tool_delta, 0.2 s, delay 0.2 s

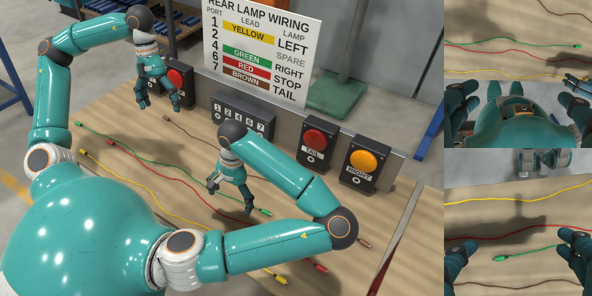R 20 788 617, -1 100 -1, -78 0 63, 100, tips 0 -60 146, 12 57 147, -12 57 147. L -180 626 827, 13 96 -25, 85 -24 -48, 100, tips 0 60 146, 12 -57 147, -12 -57 147. Base. Camera 930, 0 69 72, 100 0 0

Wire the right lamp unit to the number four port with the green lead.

R485506497500501511474t500511499i500482493m500482493 L530451505461484477474t500490500i500517494m500517494 B500500500
